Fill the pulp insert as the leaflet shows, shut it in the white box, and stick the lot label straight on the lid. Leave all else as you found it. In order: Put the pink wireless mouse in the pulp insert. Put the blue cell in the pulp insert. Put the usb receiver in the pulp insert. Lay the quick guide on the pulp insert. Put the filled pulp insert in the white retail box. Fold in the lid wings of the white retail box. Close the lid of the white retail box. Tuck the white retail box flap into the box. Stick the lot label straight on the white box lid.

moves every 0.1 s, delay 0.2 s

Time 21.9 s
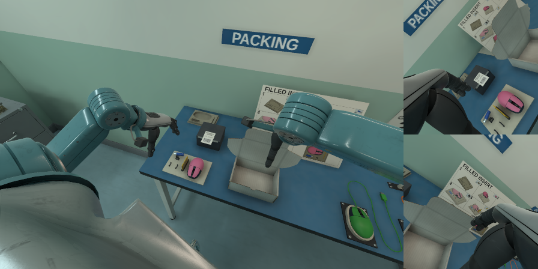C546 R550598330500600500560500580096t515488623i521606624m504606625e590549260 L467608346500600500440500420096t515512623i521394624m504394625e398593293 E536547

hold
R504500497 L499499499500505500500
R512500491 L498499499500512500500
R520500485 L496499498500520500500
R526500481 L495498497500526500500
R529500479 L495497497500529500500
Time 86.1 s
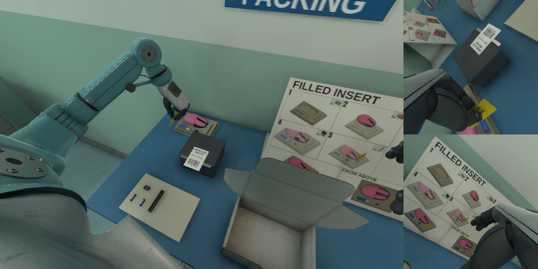C546 R579567290500600500560500580096t515488623i521606624m504606625e615533219 L476600369480595524410473533000t515460624i516447625m507455563e415575328 E536547

L516493500501502500500e518502506
L508496500500502500500
hold
hold
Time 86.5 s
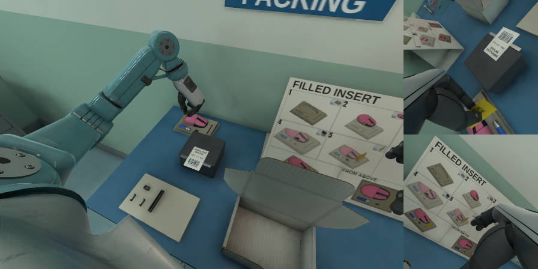C546 R579567290500600500560500580096t515488623i521606624m504606625e615533219 L486596369481595525411472537000t515460624i516447625m507455563e426577332 E536547

L500500499
hold
L504504502
L515513506499500499500e505498503
L526523510498500498500e514500503
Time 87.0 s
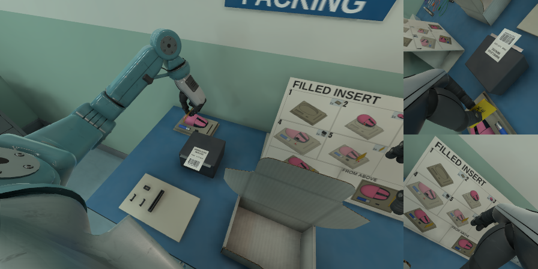C546 R579567290500600500560500580096t515488623i521606624m504606625e615533219 L487595368481595525412473538000t515460624i516447625m507455563e427577333 E536547

L534531513498500498500
L536534513499500498500
L532529512499500498500
L522520508
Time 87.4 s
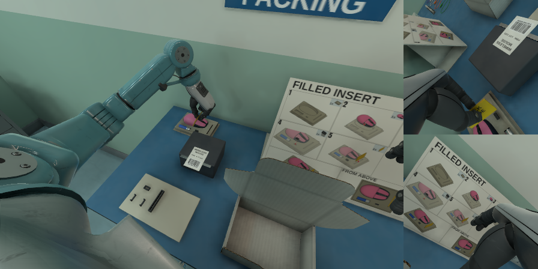C546 R580567290500600500560500580096t515488623i521606624m504606625e615533219 L497604372483596523411475539000t515460624i516447625m507455563e434578334 E536547

L511510504
L503503501501500499500
hold
hold
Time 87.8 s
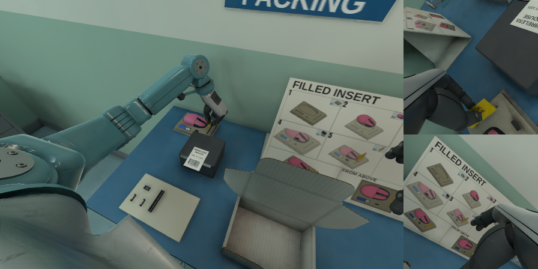C546 R579567290500600500560500580096t515488623i521606624m504606625e615533219 L507614376485596521411477539000t515460624i516447625m507455563e443580334 E536547

L500501500500500499500
L500503500499500498500
L500505501499501497500
L500505501
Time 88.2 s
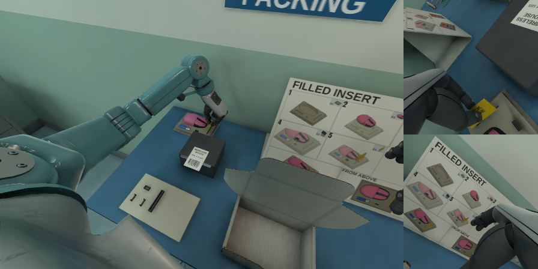C546 R579567290500600500560500580096t515488623i521606624m504606625e615533219 L507614375486597522411478539000t515460624i516447625m507455563e442581333 E536547

L501503500
L501502499
L501502498
L502502498
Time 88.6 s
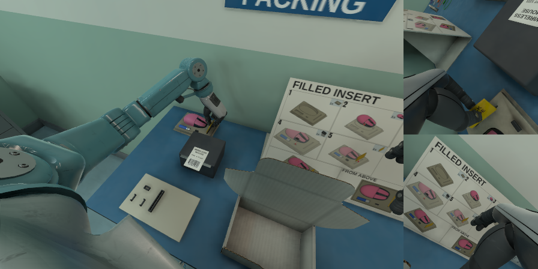C546 R579567290500600500560500580096t515488623i521606624m504606625e615533219 L507616376488597521411481540000t515460624i516447625m507455563e442581333 E536547

L502501498
L500500498498500498500
L497500500495500495500
L496501502492499492500
